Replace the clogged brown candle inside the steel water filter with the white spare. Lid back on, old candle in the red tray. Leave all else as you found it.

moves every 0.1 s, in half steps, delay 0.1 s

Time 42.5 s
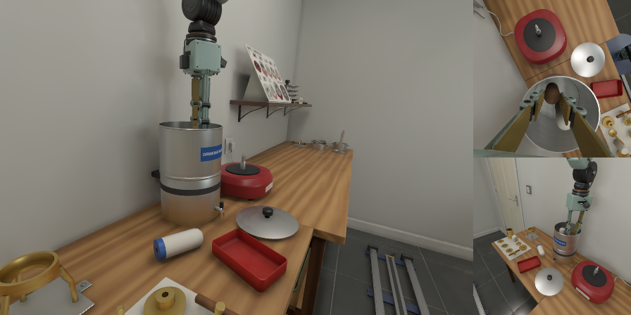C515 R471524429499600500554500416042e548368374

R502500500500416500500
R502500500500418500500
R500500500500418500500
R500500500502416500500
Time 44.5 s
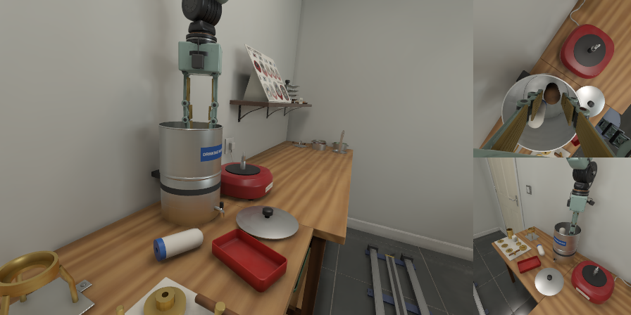C515 R471524429500600500600500490052e548368374

R500500500500582500500
R500498500500580500500
R500500500500582500500
R500500500500582500500
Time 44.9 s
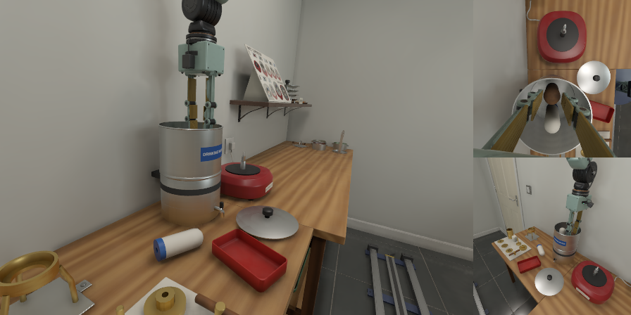C515 R471524429500600500576500435052e548368374

R500500500500580500500
R500500500500580500500
R500500500500582500500
R498500500500582500500
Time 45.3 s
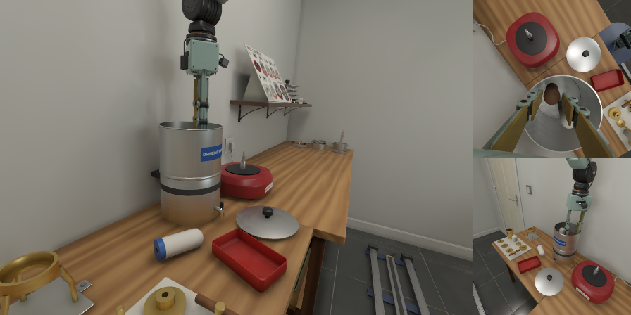C515 R471524429500600500524500403052e548368374

R500500500500582500500
R500500500500582500500
R500500500500582500500
R500500500498580500500
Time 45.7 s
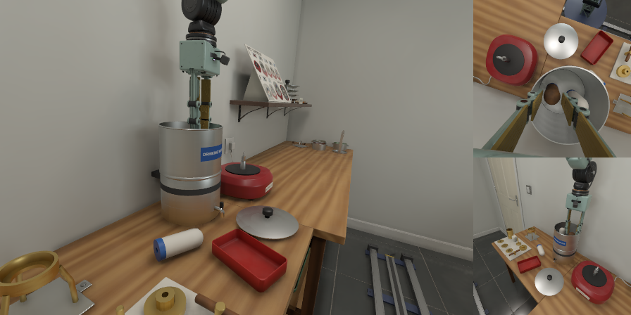C515 R471524429500600500457500410052e548368374

R500500500500580500500
R500500500500582500500
R500502500500582500500
R500500500500582500500
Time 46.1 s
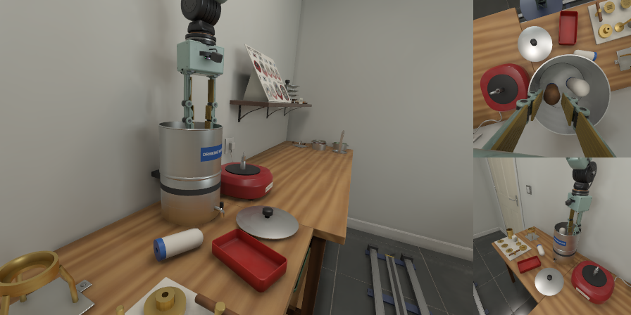C515 R471524429500600500417500444052e548368374

R500500500500582500500
R500500500500580500500
R500500500500580500500
R500500500500582500500
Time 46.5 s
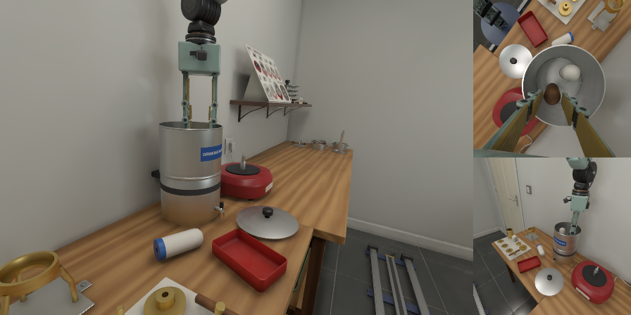C515 R471524429500600500400500502052e548368374

R500500500500580500500
R500500500500570500500
R500500500500556500500
R500500500500532500500
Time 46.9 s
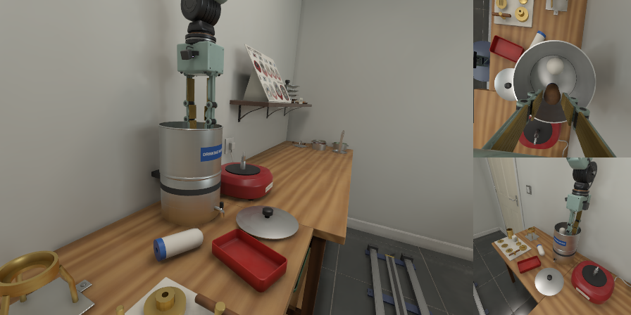C515 R471524429500600500416500555052e548368374

hold
hold
R500500500500500500460
R500502500500496500460
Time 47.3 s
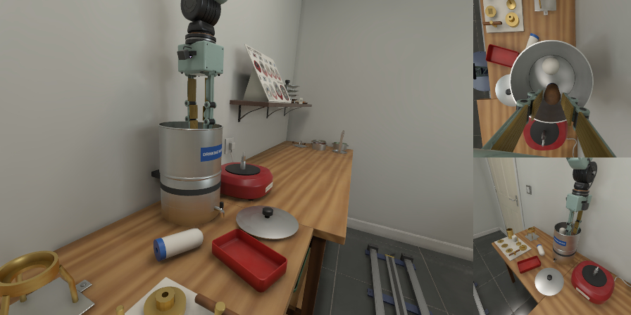C515 R471524429500600500422500563052e548368374

R500502500500476500460
R500502500500454500460
R502502498500436500490
R500502500500424500490
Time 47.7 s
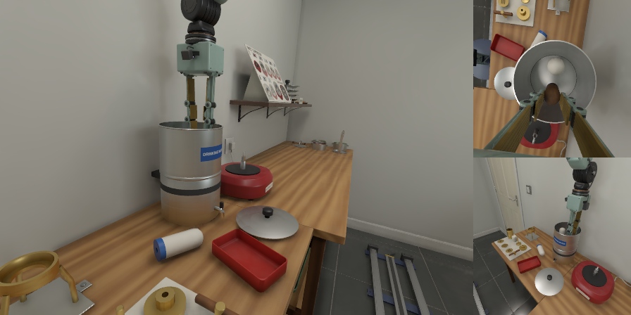C515 R471524429500600500410500543043e548369374

R500500500500418500490
R500500500500418500500
R500500500500418500500
R500500500500418500500
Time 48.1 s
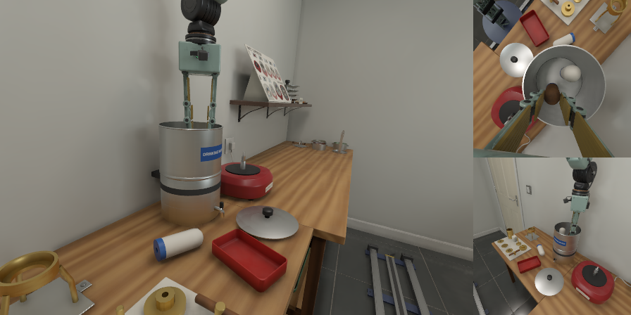C515 R471524429500600500403500476042e548368374

R500500500500418500500
R500500500500418500500
R500500500500418500500
R500500500500420500500
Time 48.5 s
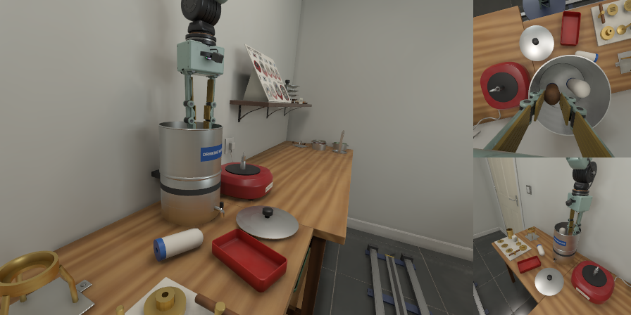C515 R471524429500600500434500425042e548368374

R500500500500418500500
R500500500500418500500
R500500498500418500500
R500500498500418500500
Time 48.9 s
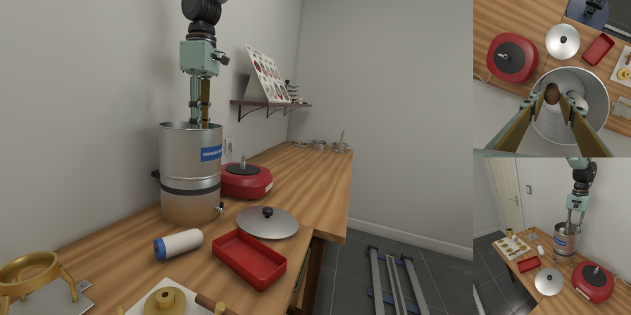C515 R471524429500600500490500401042e548368374

R500500500500418500500
R500500500500418500500
R500500500500418500500
R500500498500420500500
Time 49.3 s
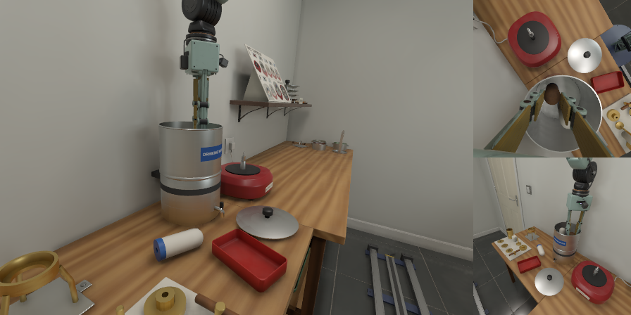C515 R471524429500600500542500409042e548368374

R500500498500418500500
R500500498500418500500
R500500498500418500500
R500500498500420500500
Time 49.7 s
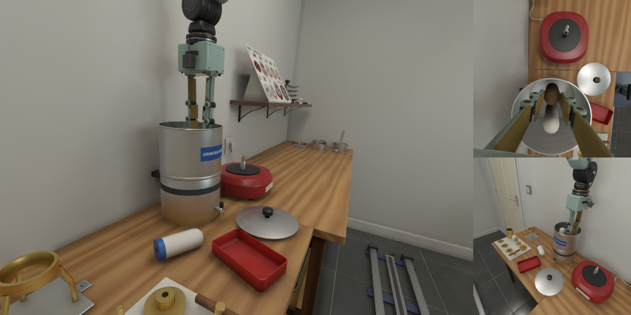C515 R471524429500600500587500450042e548368374

R500500498500418500500
R500500498500418500500
R500500498500418500500
R500500498500418500500
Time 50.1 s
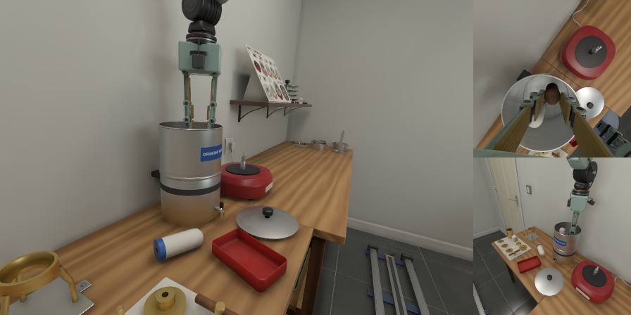C515 R471524429500600500600500509042e548368374

R500500498500420500500
R500500498500430500500
R500500498500444500510
R500500498500466500500
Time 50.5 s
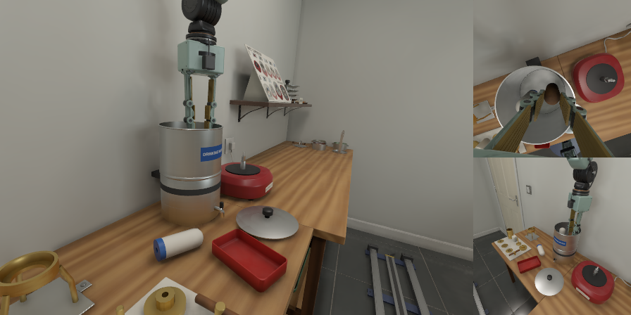C515 R471524429500600500580500560042e548368374

hold
hold
R500500500500506500500
R500500500500524500500
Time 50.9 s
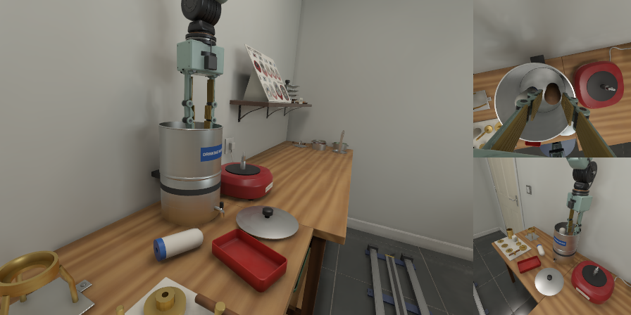C515 R471524429500600500574500567053e548368374

R500500500500546500500
R500500500500566500500
R500500500500576500500
R500500502500580500500
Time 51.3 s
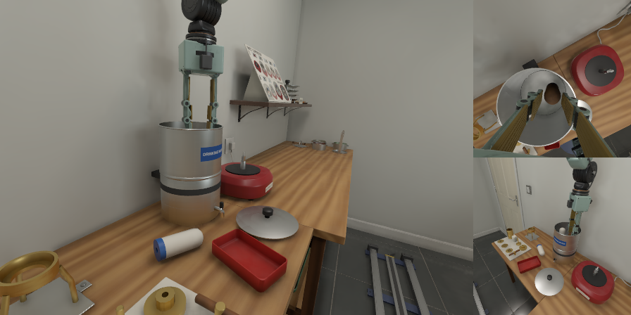C515 R471524429500600500596500528053e548368374

R500500502500582500500
R500500500500582500500
R500500498500582500500
R500500500500582500500
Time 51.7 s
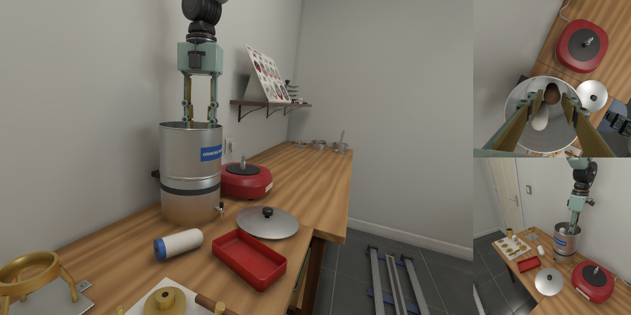C515 R471524429500600500597500475053e548368374

R500500500500582500500
R500500500500582500500
R500500500500580500500
R500500500500580500500
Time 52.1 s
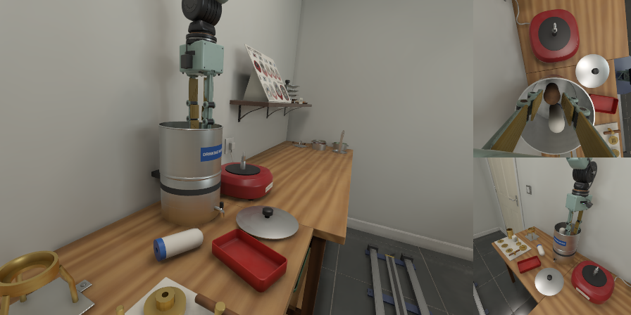C515 R471524429500600500565500424053e548368374

R500500500500582500500
R500500500500582500500
R500500500500580500500
R500500500500582500500
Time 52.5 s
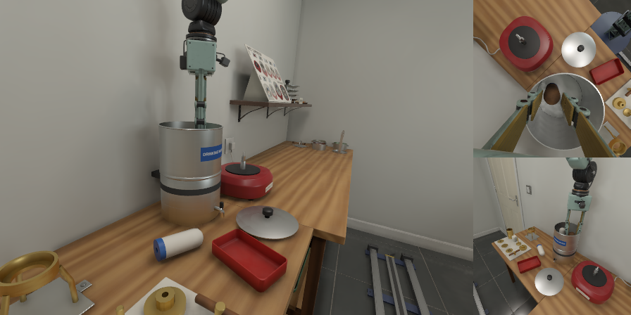C515 R471524429500600500501500400053e548368374

R500500500500582500500
R500500500500580500500
R500500500498580500500
R500500500498582500500
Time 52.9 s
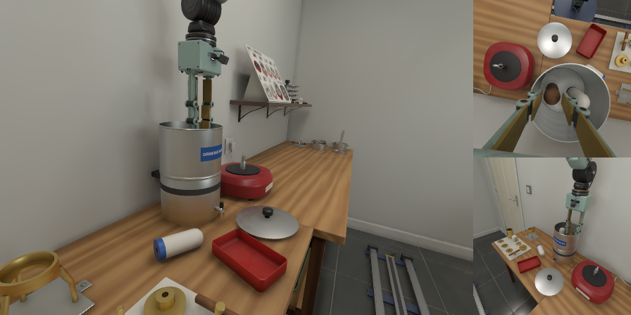C515 R471524429500600500450500413053e548368374

R500500500500582500500
R500500500500582500500
R500500500500582500500
R500500500500582500500
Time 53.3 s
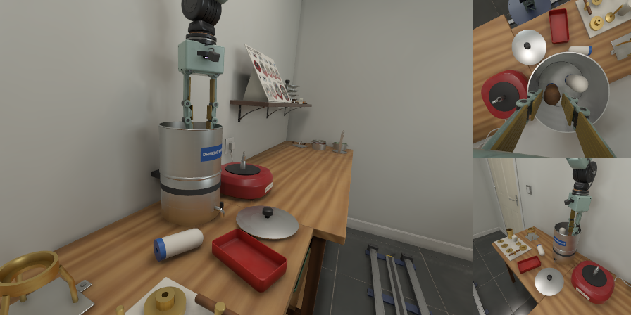C515 R471524429500600500409500458053e548368374

R500500500500582500500
R500500500500580500500
R500500500500580500500
R500500500500580500500
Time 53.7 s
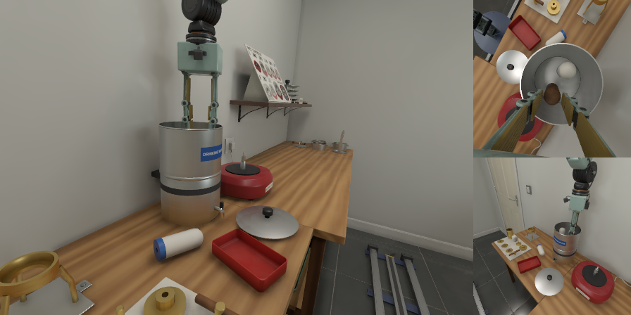C515 R471524429500600500402500517053e548368374

R500500500500572500500
R500500500500558500460
R500502500500532500460
R500502500500506500460
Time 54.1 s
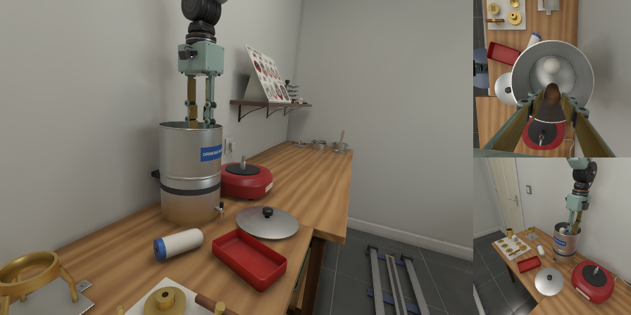C515 R471524429500600500421500562045e548368374

R500502500500476500490
R500502500500454500490
R500502500500434500490
R500502500500422500500
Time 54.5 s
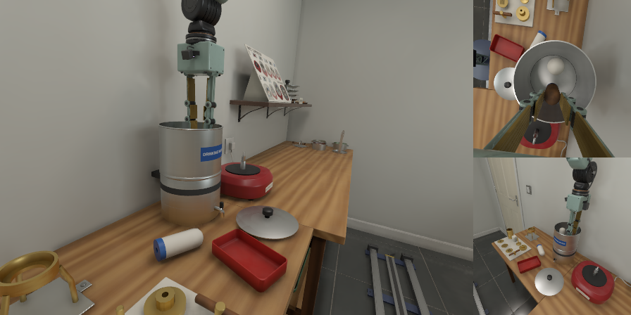C515 R471524429500600500410500543043e548368374

R500502500500418500500
R500502500500416500500
R500502500500418500500
R500502500500418500500
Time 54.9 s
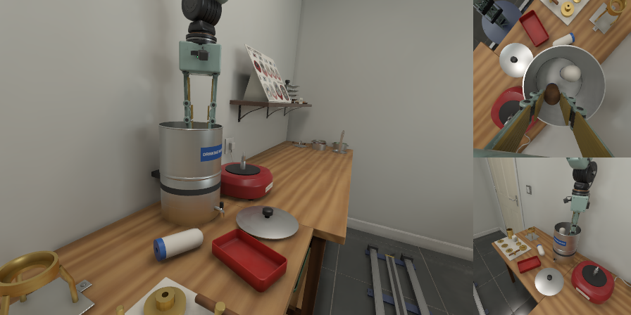C515 R471524429500600500403500477043e548368374

R500502500500416500500
R500502498500416500500
R500502498500416500500
R500502498500418500500
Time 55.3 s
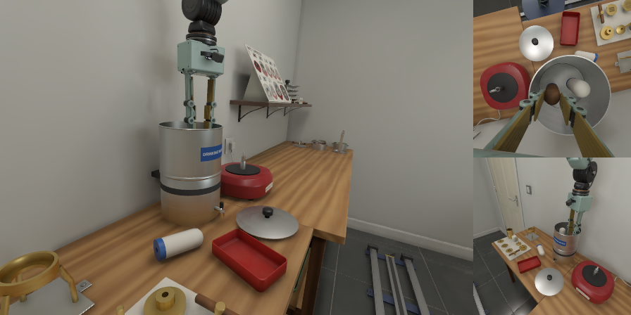C515 R471524429500600500434500425043e548368374

R500502500500418500500
R500502498500416500500
R500502498500416500500
R500502498500418500500
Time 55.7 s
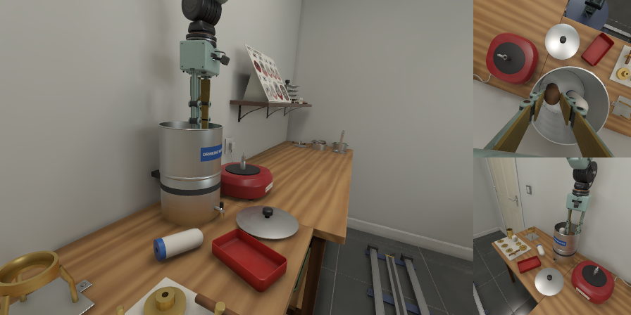C515 R471524429500600500482500402043e548368374

R500502498500418500500
R500502498500418500500
R500502498500418500500
R500502498500416500500
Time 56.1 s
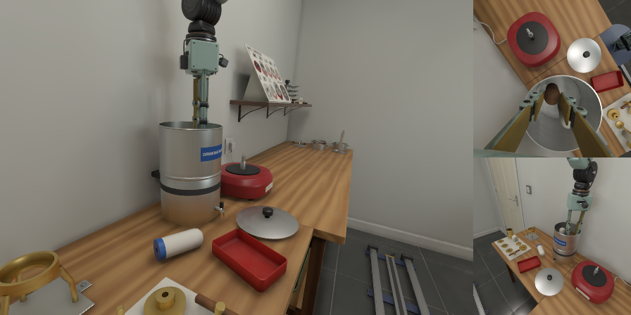C515 R471524429500600500541500409043e548368374

R500500498500416500500
R500500498500418500500
R500500498500418500500
R500500498500416500500
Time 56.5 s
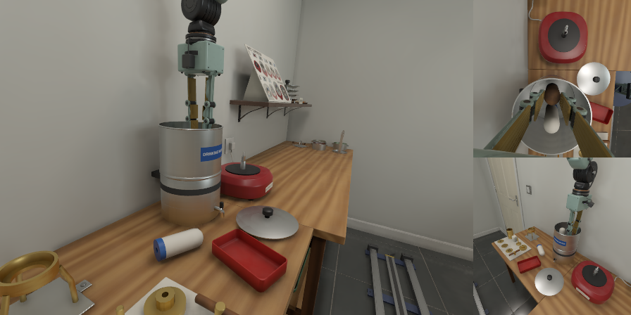C515 R471524429500600500586500449043e548368374

R502500498500416500500
R502500498500418500500
R502500498500418500500
R502500498500416500500
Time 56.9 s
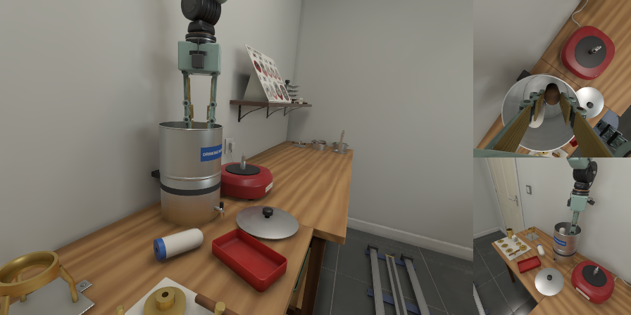C515 R471523429500600500599500516043e548368374

R502500498500418500500
R502500498500428500500
R502500498500442500500
R502500498500466500500
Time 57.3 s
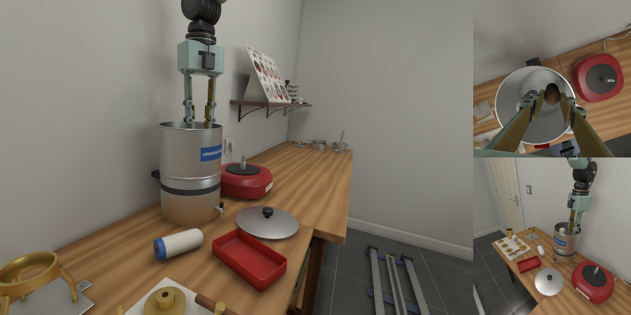C515 R471523429500600500580500560043e548368374

hold
hold
R500500500
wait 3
R500500500500500500510
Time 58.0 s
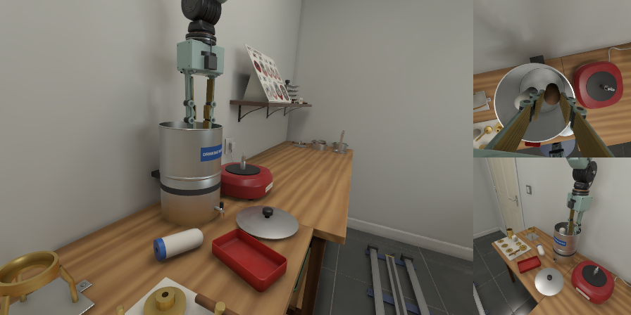C515 R471523429500600500574500568043e548368374

hold
R500502500
hold
R500502500500502500500
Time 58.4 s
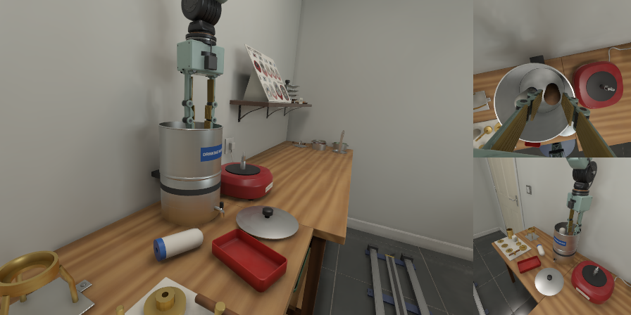C515 R471524429500600500574500568053e548368374

R500500500500520500500
R500500500500542500500
R500500500500562500500
R500500500500574500500
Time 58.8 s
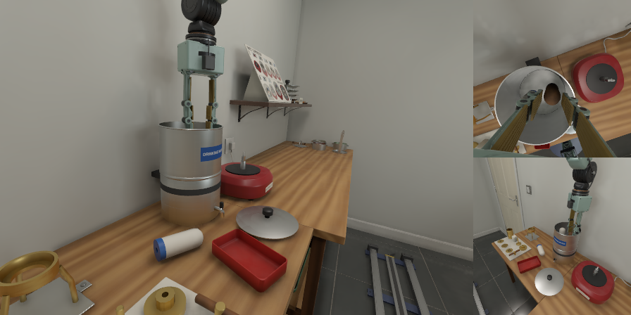C515 R471524429500600500586500551053e548368374

R500500500500580500500
R500500500500580500500
R500500500500582500500
R500500500500582500500
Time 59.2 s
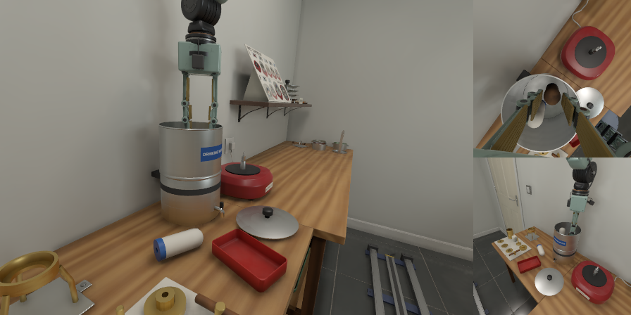C515 R471524429500600500600500494053e548368374

R500500500500582500500
R500500500500582500500
R500500500500580500500
R500500500500580500500
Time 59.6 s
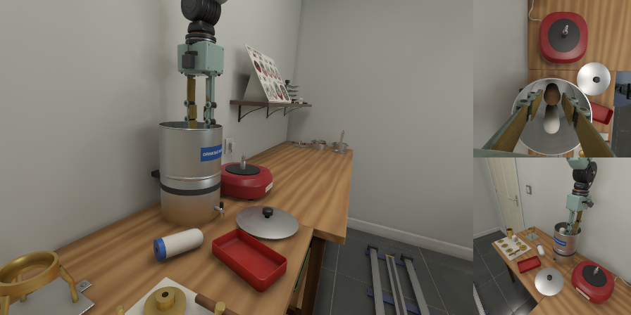C515 R471524429500600500577500437053e548368374

R500500500500582500500
R500500500500582500500
R500500500500582500500
R500500500500582500500
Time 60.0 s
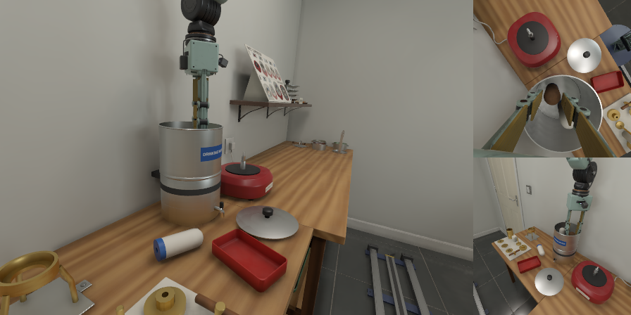C515 R471524429500600500527500404053e548368374

R500500500500582500500
R500500498500582500500
R500500498500580500500
R500500500500580500500
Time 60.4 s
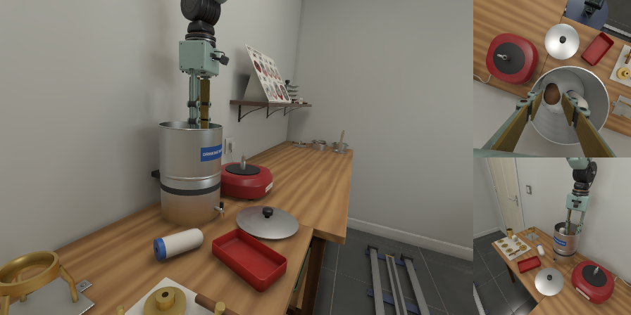C515 R471524429500600500460500409053e548368374

R500500502500580500500
R500500500500582500500
R502500500500582500500
R500500500500582500500
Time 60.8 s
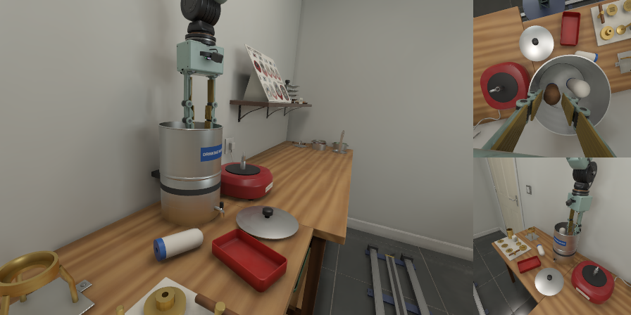C515 R471524429500600500414500448053e548368374

R500500500500582500500
R500500500500582500500
R500500500500582500500
R500500500500582500500
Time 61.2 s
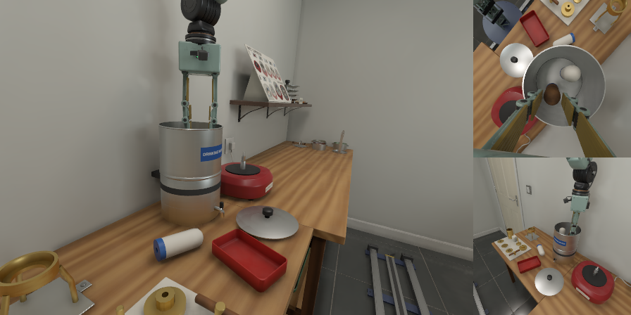C515 R471524429500600500400500499053e548368374

R500500500500580500500
R500500500500572500500
R500500500500560500460
R500502500500538500460
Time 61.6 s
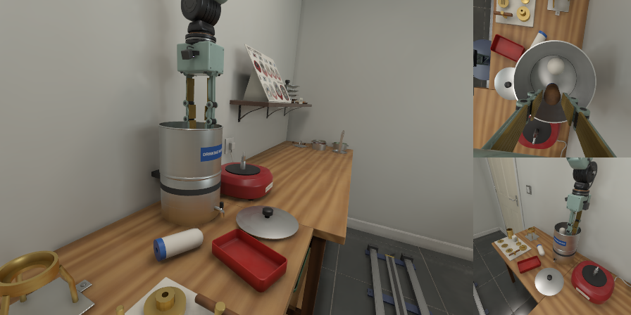C515 R471524429500600500415500553053e548369374

R500502500500512500460
R500502500500482500460
R500502500500458500490
R500502500500438500490
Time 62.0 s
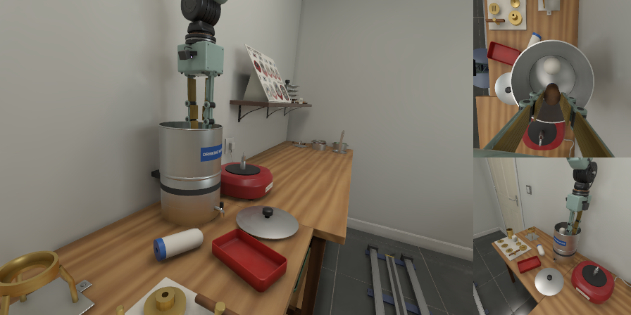C515 R471524429500600500416501555044e548369374

R500500500500424502490
R500500500500418502500
R500500500500418500500
R500500500500418502500
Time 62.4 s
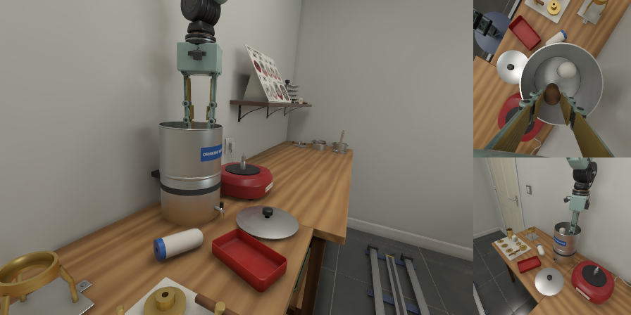C515 R471524429501600500400501502044e548369374

R500500500500418502500
R500500500500418500500
R500500500500418500500
R500500500500418500500
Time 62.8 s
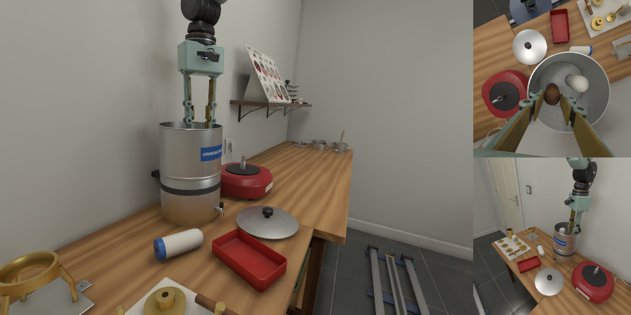C515 R471524429500600500422500438044e548368374

R500500500500420500500
R500500500500418500500
R500500500500418500500
R500500500500418500500
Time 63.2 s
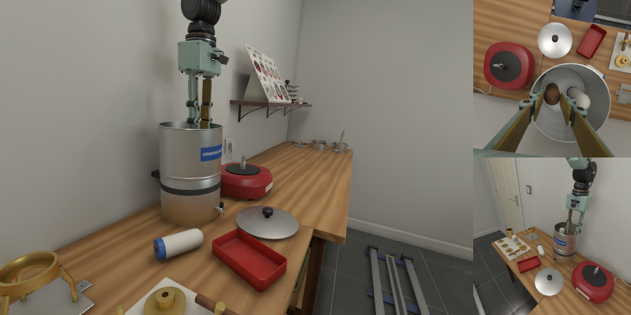C515 R471524429500600500472500404044e548368374

R500500500500420500500
R500500500500420500500
R500500500500418500500
R500500500500418500500
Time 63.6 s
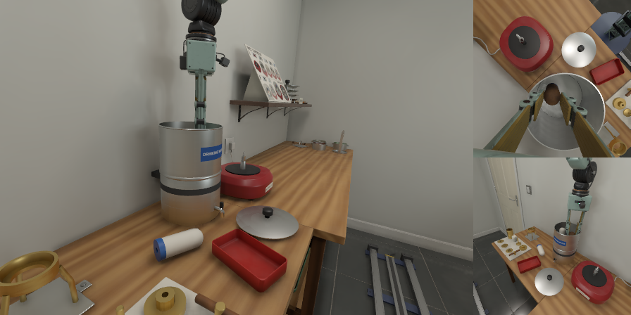C515 R471524429500600500524500403044e548368374

R500500500500418500500
R500500498500418500500
R500500498500418500500
R500500500500418498500
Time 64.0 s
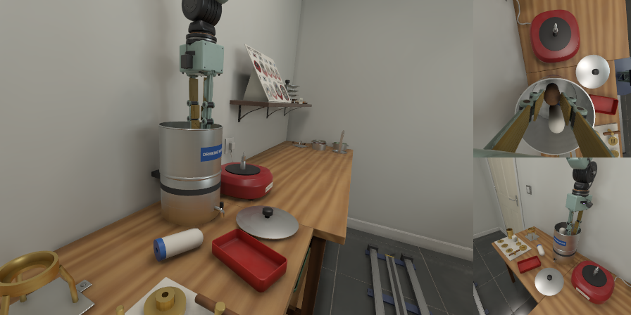C515 R471524429500600500576500435044e548368374

R500500500500418498500
R500500500500418500500
R500500498500418500500
R500500498500418498500
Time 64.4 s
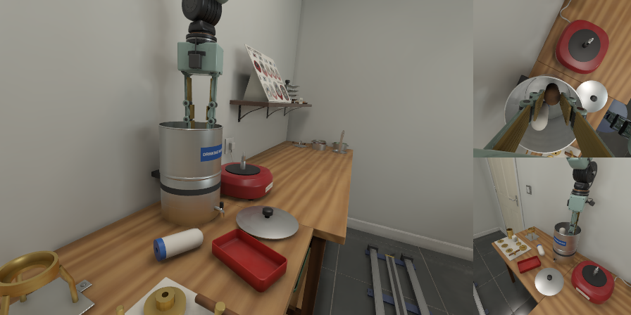C515 R471524429500600500600500491044e548368374

R500500498500418500500
R500500500500420500500
R500500500500428500500
R500498500500440498500
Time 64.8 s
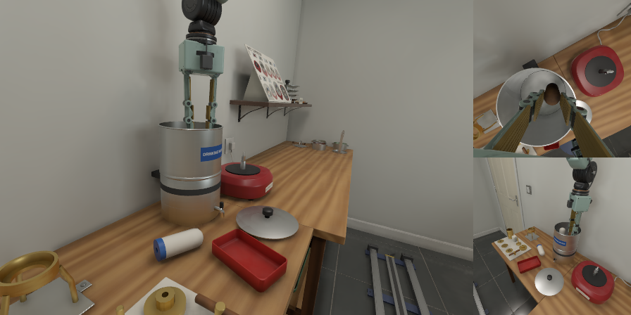C515 R471524429500600500584500554044e548368374

R500496500500462500500
R500492500
hold
R500494500
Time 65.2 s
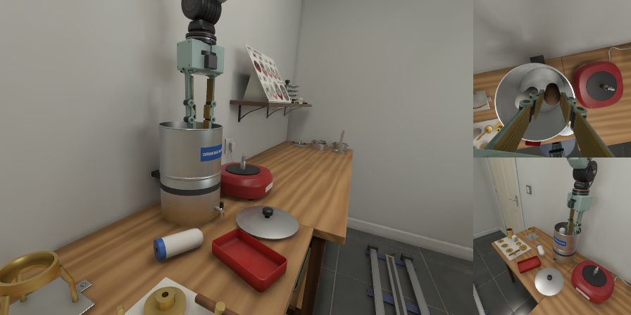C515 R471523429500600500574500568044e548368374

hold
R500498500
hold
hold
